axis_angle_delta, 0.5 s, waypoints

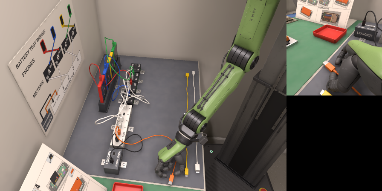R 476 -113 -3, 31 45 -84, 83 -56 0, 13, tips 18 27 106, 17 67 107, 7 44 71, -10 40 63. Base. Camera 808 88 824, -47 -50 -73, -72 69 0

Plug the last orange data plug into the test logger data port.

position: 0.3 0.5 1.3; rotation: 0.28 0.37 -0.89 0.2; gripper: 1.5; thumb: -0.2 -0.1 0.0; index: 0.0 0.1 0.0; middle: 0.0 0.0 0.3; ring: 0.0 0.0 0.4
